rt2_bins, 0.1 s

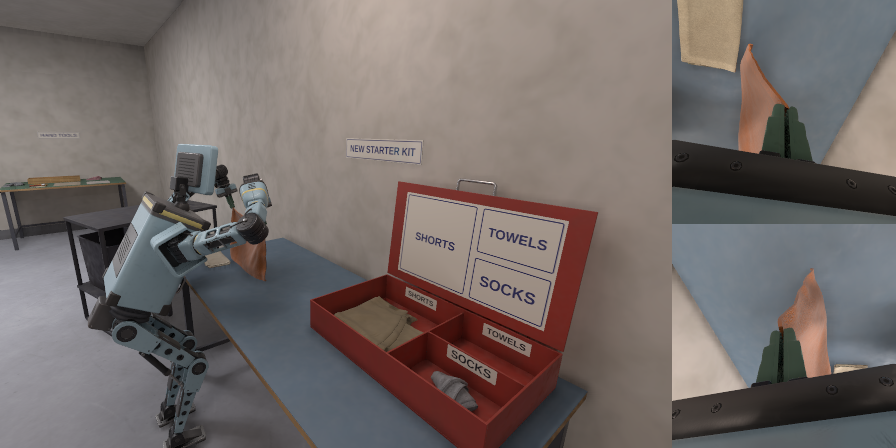R 442 -223 1145, 25 8 -96, -97 0 -25, 2. L 445 222 1146, 25 -9 -96, 97 -1 26, 2. Base. Camera -195 -1688 1561, 57 78 -26, 81 -59 1

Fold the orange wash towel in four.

0 134 128 125 128 130 128 255 134 128 125 128 129 128 255 128 128 128
